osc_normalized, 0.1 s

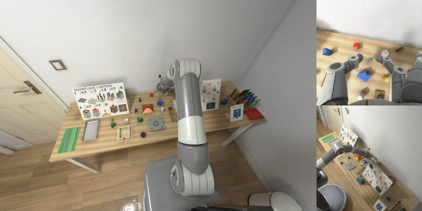R 833 -59 924, 60 6 -80, 11 -99 0, 33, tips 0 -29 176, 30 125 157, 0 27 178, -30 125 157. Camera 15 140 1697, 62 -14 -77, -22 -98 0

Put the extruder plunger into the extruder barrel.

[0.001, 0.001, -0.034, 0.000, 0.000, 0.000, 0.56, 0.000, 0.000, 0.000, 0.000, 0.000, 0.000, 0.000, 0.000, 0.000, 0.000, 0.000, 0.000]
